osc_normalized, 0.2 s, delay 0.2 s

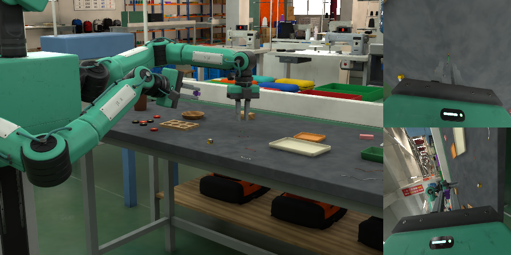R 418 384 200, 16 95 -26, -6 -26 -96, 16. L 360 712 56, 0 -4 -100, 54 84 -3, 19. Camera 1403 -721 458, -65 72 -24, 74 67 -1

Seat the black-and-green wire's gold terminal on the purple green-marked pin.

[0.000, 0.000, 0.000, 0.000, 0.000, 0.000, 1.00, -0.002, 0.000, -0.031, 0.001, 0.003, 0.005, 0.65]
